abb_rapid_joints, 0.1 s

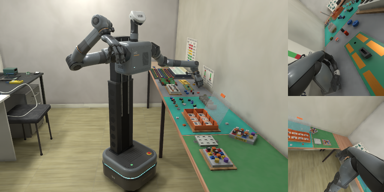R joints -30 76 76 128 98 -99 20, 352 -458 434, 0 0 -100, 100 0 0, 96, tips 17 -13 122, 29 106 123, 6 107 125, -18 107 121. L joints -24 54 36 72 96 -72 -91, 296 698 4, 16 14 -98, -80 60 -4, 5, tips 17 -30 108, 25 -58 109, 6 -44 74, -13 -40 66. Torso joints 683. Base. Camera 1258 -1231 644, -62 70 -34, 74 67 2
T_ROB_R: MoveAbsJ [-29.5,75.6,75.6,128.1,97.6,-98.7,20.3], vmax, fine, tool0;
T_ROB_R: g_MoveTo 96.0;
T_ROB_R: Set_thumb [16.8,-12.7,121.9];
T_ROB_R: Set_index [29.1,106.0,123.5];
T_ROB_R: Set_middle [5.6,107.0,124.6];
T_ROB_R: Set_ring [-18.0,106.8,121.1];
T_ROB_L: MoveAbsJ [-24.5,54.1,36.2,72.1,96.5,-72.3,-90.6], vmax, fine, tool0;
T_ROB_L: g_MoveTo 4.8;
T_ROB_L: Set_thumb [17.2,-29.6,107.5];
T_ROB_L: Set_index [24.9,-57.9,108.5];
T_ROB_L: Set_middle [5.6,-43.9,74.1];
T_ROB_L: Set_ring [-13.1,-40.3,65.7];
Set_torso [682.8];
Set_base [0.0,0.0,0.0];

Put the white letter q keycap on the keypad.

T_ROB_L: g_MoveTo 1.1;
T_ROB_L: Set_thumb [17.6,-33.0,106.1];
T_ROB_L: Set_index [24.4,-54.5,107.0];
T_ROB_L: Set_middle [5.6,-43.9,71.5];
T_ROB_L: Set_ring [-13.1,-39.8,63.3];
